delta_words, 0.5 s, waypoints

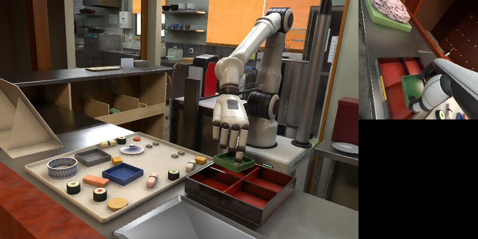R 195 378 904, -1 100 1, 0 1 -100, 40, tips 25 31 174, 21 124 178, 9 62 106, -14 57 94, -30 55 85. Base. Camera 1407, 1 28 96, 100 -5 0

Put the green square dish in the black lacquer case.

R right 97 down 10 near 37 ccw 5 tipright 1 open 59t501461499i499540490m500500501r500500501l501500500 B500500500
